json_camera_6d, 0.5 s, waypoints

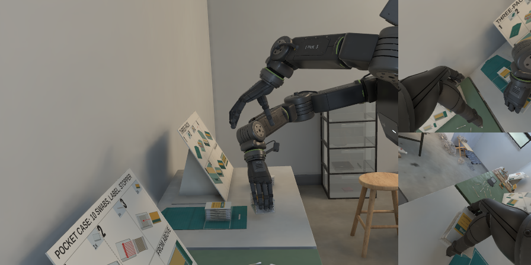R 194 199 1270, 6 96 27, 12 26 -96, 80, tips 14 -8 104, 17 86 105, 3 83 105, -11 83 102, -24 82 89. L 142 -25 1136, 7 98 20, 99 -4 -16, 81, tips 13 10 103, 18 -89 104, 3 -90 105, -11 -90 102, -24 -88 86. Base. Camera 532, -7 -98 -19
{"right": {"position": [0.194, 0.199, 1.270], "rotation": [0.991, -0.090, 0.097, 0.118, 0.261, -0.958], "gripper": 0.080, "thumb": [0.014, -0.008, 0.104], "index": [0.017, 0.086, 0.105], "middle": [0.003, 0.083, 0.105], "ring": [-0.011, 0.083, 0.102], "little": [-0.024, 0.082, 0.089]}, "left": {"position": [0.142, -0.025, 1.136], "rotation": [0.145, -0.204, 0.968, 0.987, -0.041, -0.157], "gripper": 0.081, "thumb": [0.013, 0.010, 0.103], "index": [0.018, -0.089, 0.104], "middle": [0.003, -0.090, 0.105], "ring": [-0.011, -0.090, 0.102], "little": [-0.024, -0.088, 0.086]}, "base": [0.000, 0.000, 0.000]}

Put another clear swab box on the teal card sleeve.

{"right": {"position": [0.137, 0.185, 1.322], "rotation": [0.789, 0.066, -0.610, -0.604, 0.264, -0.752], "gripper": 0.065, "thumb": [0.011, 0.011, 0.107], "index": [0.017, 0.077, 0.107], "middle": [0.004, 0.078, 0.106], "ring": [-0.010, 0.081, 0.102], "little": [-0.024, 0.080, 0.090]}, "left": {"position": [0.141, -0.025, 1.135], "rotation": [0.145, -0.203, 0.968, 0.987, -0.041, -0.156], "gripper": 0.081, "thumb": [0.013, 0.010, 0.103], "index": [0.018, -0.089, 0.104], "middle": [0.003, -0.090, 0.105], "ring": [-0.011, -0.090, 0.102], "little": [-0.024, -0.088, 0.086]}, "base": [0.000, 0.000, 0.000]}
